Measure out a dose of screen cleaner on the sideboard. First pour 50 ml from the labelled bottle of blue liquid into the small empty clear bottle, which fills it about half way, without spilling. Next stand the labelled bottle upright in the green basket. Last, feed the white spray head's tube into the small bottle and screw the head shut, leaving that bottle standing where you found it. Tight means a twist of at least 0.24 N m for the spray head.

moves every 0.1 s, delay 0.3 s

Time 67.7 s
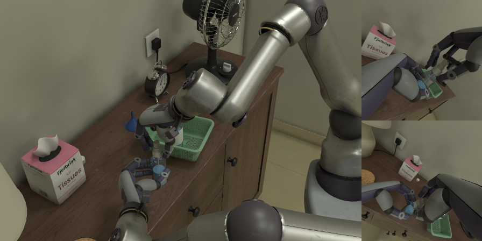C539 R479681445499600504412498547035t517525637i525577638m505577637r489530588 L479697444561519577578504437031t517474637i524427638m506426638r486427634

R500499500499462499500
R499499500499469499500
R499499500500474499500
R500500500500476499500
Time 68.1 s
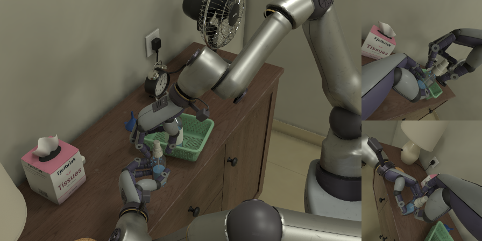C539 R480681445499600503402500481035t517525637i525577638m506577637r489530588 L479697444561519577578504437031t517474637i524427638m506426638r486427634

R501500499500476500500
R501500499500475499500
R501500499500472498500
R501500499500468499500
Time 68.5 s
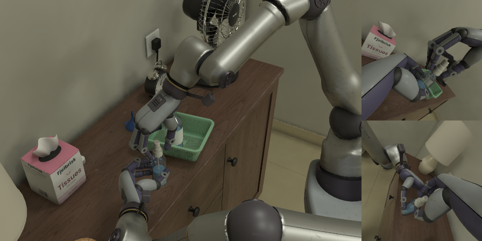C539 R480681445499600503416500445035t517526637i525577638m506577637r489530588 L479697444561519577578504437031t517474637i524427638m505426638r486427634

R501500499500462499500
R500500499500456498500
R500500499500453498500
R501500500500451498500
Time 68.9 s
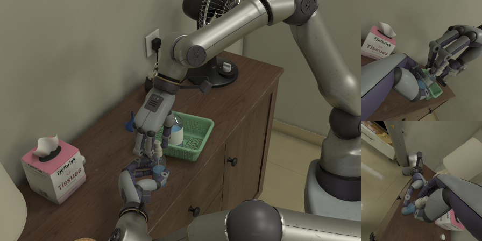C539 R480681445498600503447502415035t517526637i525577638m506577637r489530588 L479697444561519577578504437031t517474637i524427638m506426638r486427634

R501501501500453498500
R500502502501457498500
R501501502501468498500
R501501501501480498500
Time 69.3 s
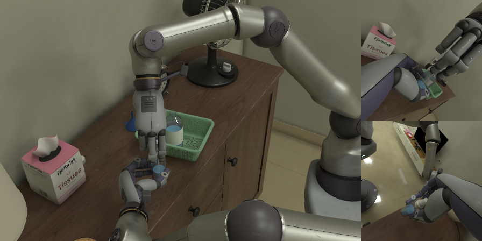C539 R480680444497600502514503401035t517526637i525577638m505577637r489530588 L479697444561519577578504437031t517474637i524427638m506426638r486427634

R501501501501490499500
hold
Li499518495
hold
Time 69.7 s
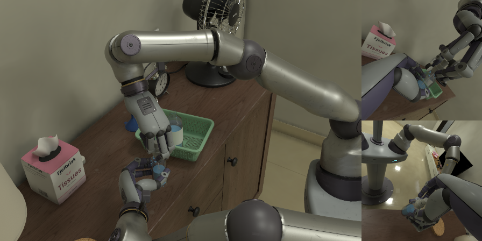C539 R480681445498600502553502415035t517526637i525577638m505577637r489530588 L479697444561519577578504437031t517474637i524427638m505426638r486427634

Rt500501500i500499500m500499500
Rt500504500i500496500m500496500
R500500499500500499500
R499500498t500504500i500496500m500496500
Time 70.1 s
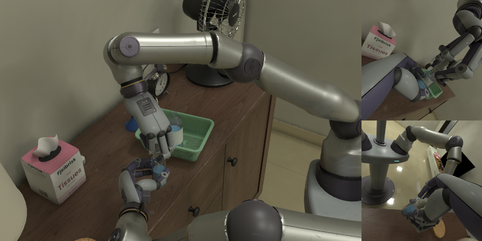C539 R480681445498600502554503416035t517526637i525577638m506577637r489530588 L479697444561519577578504437031t517474637i524427638m506426638r486427634

Rt500504500i500496500m500496500
R500500500i500496500m500496500
Rt500503500i500496500m500496500
Rt500499500i500496500m500496500
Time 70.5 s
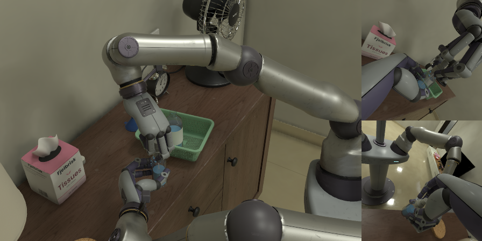C539 R480681444499600502554502416026t517530637i524573638m506572637r489530588 L479697444561519577578504437031t517474637i524427638m505426638r486427634

Ri500496500m500496500
Ri500501500m500496500
Rm500496500
Rt500502500i500499500m500501500
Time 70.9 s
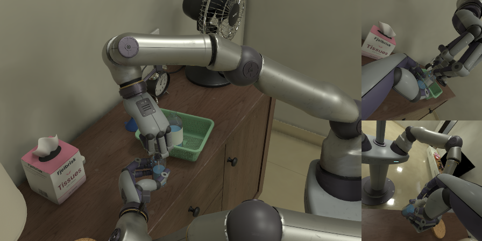C539 R480681444499600502554502416020t517531637i524568638m505567637r489530588 L479697444561519577578504437031t516474637i524427638m505426638r486427634

Rt500506499i500496499m500499499r500500498
Rt500507499r500498495
Rm500497499
Rt500506499i500496500m500496499r500499495
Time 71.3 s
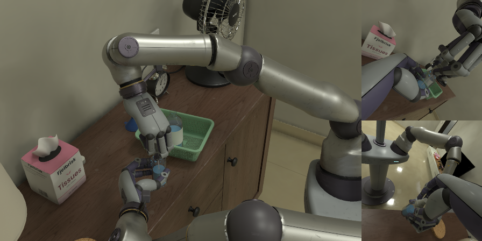C539 R480681444499600502554502416020t517530637i524568638m505566638r489530588 L479697444561519577578504437031t516474637i524427638m505426638r486427634

Rt501507498i500495499r500499495
Rt501508498m500496498r500499495
R500500500500506500500t501510498i500494498m500495498r500499495
R500500500500513501500r500499495
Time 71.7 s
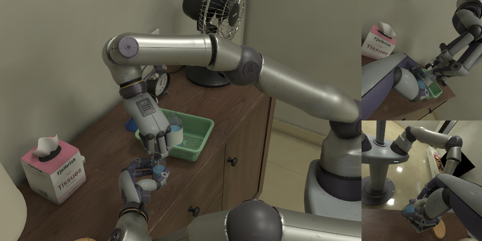C539 R480681444499600502554502416018t517532637i524567638m505565638r489529582 L479697444561519577578504437031t516474637i524427638m506426638r486427634

R500500500500525501500r500499495
R500501499500536501500t501511497i499494498m500494498r500500495
R500500500499543501500t501512497i499493498
R500500499499546501500t501513496r500501497
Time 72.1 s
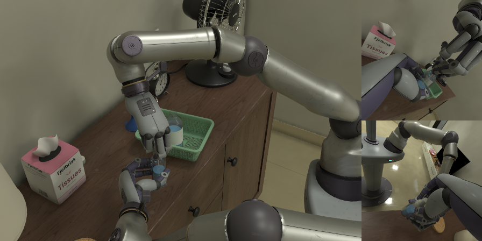C539 R480681444499600503542503409017t516532637i524567638m506565637r489527576 L479697444561519577577504437031t516474637i524427638m506426638r486427634

R499501499500547502500
R499501500500546502500m500494497
R499501501500542502500
R499501501500537501500
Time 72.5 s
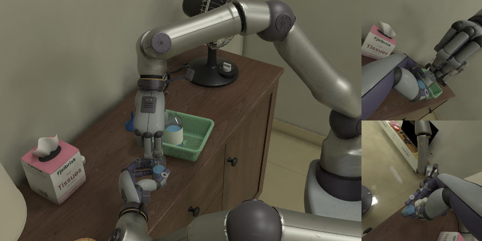C539 R479681444500600503471502404016t516533636i524567638m505565638r489528571 L479697444562519577577504437031t516474637i524427638m506426638r486427634

R499501500500531501500
R499501500501528502500
R499501500501525502500
R499501500500525501500
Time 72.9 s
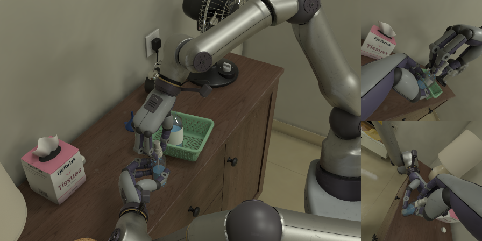C539 R479681444500600502428501431016t516533636i524567638m505564637r489528571 L479697444562519577577504437031t516474637i524427638m505426638r486427634

R499501501500526501500
R499501500501529502500
R498501501501536502500
R498501501500542502500 Lt503469490m500512495
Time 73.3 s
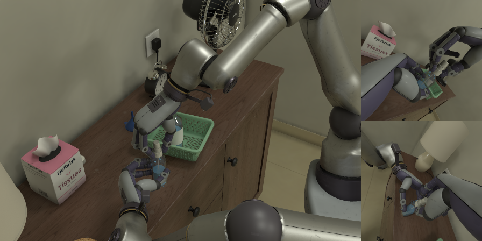C539 R479681444500600502407500463016t516533636i524566638m505564637r489528571 L479697444562519577577503437031t516474637i524427638m505426638r486427634

R498500501500545502500
R498500502501546501500
R499501501501547501500
R500501501501547501500
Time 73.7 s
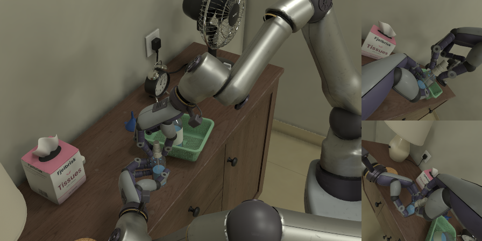C539 R479681444499600501401499516016t516532636i524566638m506564637r489528571 L479697444562519577577504437031t516474637i524427638m505426638r486427634

R500501501501548501500
R500501501501547501500t503514497m500495498
R500501500501545501500
R501501500501543500500
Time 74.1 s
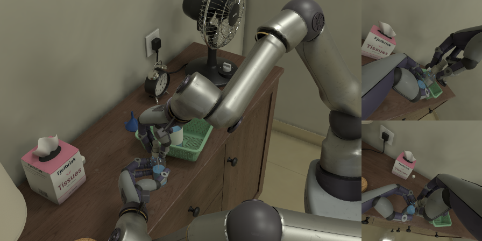C539 R479681445499600501435498576016t516532636i524566638m506564637r489528571 L479697444562519577577504437031t517474637i524426639m505426638r486428634

R501502500501533500500
R500502500500522500500
R500501500500511499500 Lt500469491i498519494
hold
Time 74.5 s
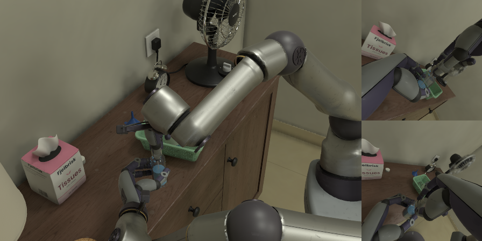C539 R479681445498600502493498600016t516532637i524566638m505564637r489528571 L479697444561519577578503437031t517474637i524426639m505426638r486428634

hold
hold
R500501500500501500500t503511497i500495498m500496498
Rt501504499i500498499m500499499
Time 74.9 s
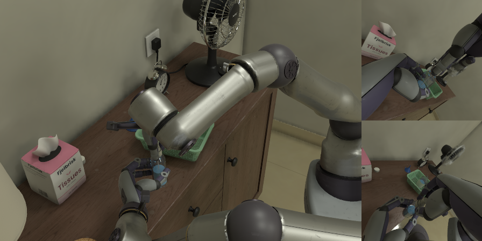C539 R479681445499600502507498600016t516532637i524566638m505564637r489528571 L479697444562519577577503437031t517474637i524426639m505426638r486428634

Rt500499500i500501500m500501500
Rt500499500i500501500m500501500
Rt500498500i500502500m500502500
Rt500498500i500503500m500503500
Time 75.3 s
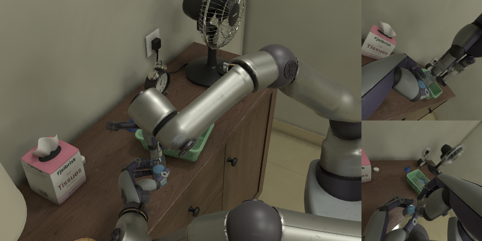C539 R479681445499600502508498600017t516531637i524566637m505565637r489528571 L479697444562519577577503437031t517474637i524427639m506426638r486428634

Rt500495500i501506500m500507500r500500502
Rt501494500i501509500m500510500r500501509
Rt501496500r500501510
Rt501500500r500502510
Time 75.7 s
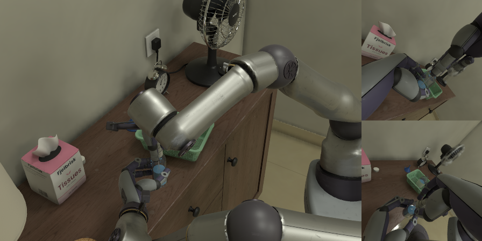C539 R479681445499600502508498600023t516529637i524569638m505568637r489528571 L479697444561519577577504437031t517474637i524427638m506426638r486428634

Rr500502509
Rr500501507
R500500500500499500500r500501505
R500500500500494500500
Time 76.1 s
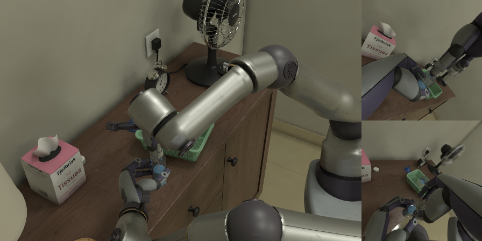C539 R479681445499600502508498600035t516525637i525577638m505577637r489529581 L479697444561519577578504437031t517475637i524427638m506426638r486428634

R500500499500487500500m500500501
R500500500500475499500r500500501
R500499500500463499500
R500499500500455500500
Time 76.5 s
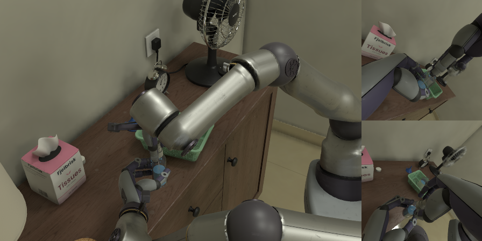C539 R479681445499600502501498600035t517526637i525577638m505577637r489531587 L479697444561519577578504437031t517475637i524427638m505426638r486428634

R500500500500451500500
R500500500500450499500
R500500500500449499500
R500500500500450499500
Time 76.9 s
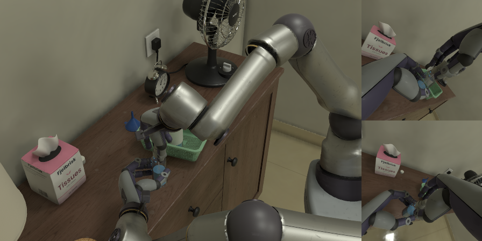C539 R479681445499600502447497585035t517526637i525577638m506577638r489531588 L479697444561519577578504437031t517475637i524427638m505426638r486428634

R500500500499450499500
R500500499499453499500
R500500500499458499500
R500499500499464499500
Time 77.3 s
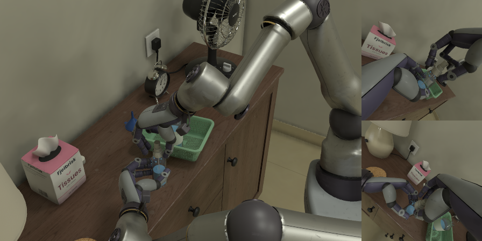C539 R479681444499600503403498526035t517526637i525577638m506577638r489531588 L479697444561519577578504437031t517475637i524427638m505426638r486428634

R500499500500470499500
R500499500500474499500
R500500500500476499500
R500500499500475499500
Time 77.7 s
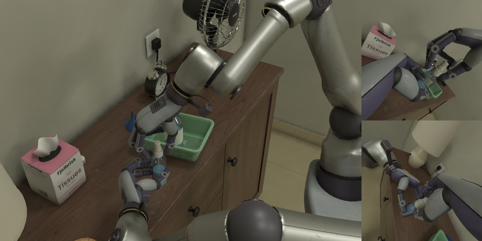C539 R479681444499600502406500467035t517526637i525577638m506577638r489531588 L479697444561519577578504437031t517475637i524427638m505426638r486428634

R501501499500473499500
R501500499500470499500
R501500499499467499500
R501499498499471499500
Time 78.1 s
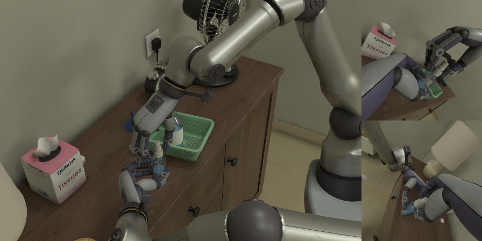C539 R479681444499600503424501435035t517526637i525577638m505577638r489531588 L479697444561519577578504437031t517475637i524427638m506426638r486428634

R501500499499479499500
R501500500500488499500
hold
R500500500
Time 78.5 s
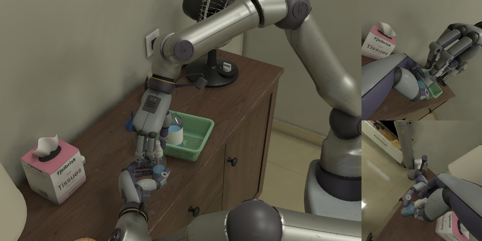C539 R479681444498600502458501409035t517526637i525577638m505577638r489531588 L479697444561519577578504437031t517475637i524427638m506426638r486428634

hold
Rt500502500m500497500
Rt500505500i500496501m500494500
R500500500501500501500t500505500
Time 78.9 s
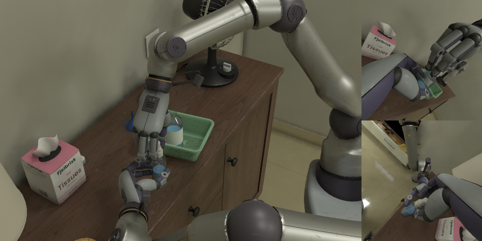C539 R479681444499600502464501407035t517526637i525577638m506577638r489531588 L479697444561519577578504437031t517475637i524427638m505426638r486428634

Rt500505500i500495500m500494500
Rt500505500i499493500m500494500
Rt500501500i499493500m500494500
Rt500499500i499494500m500494500
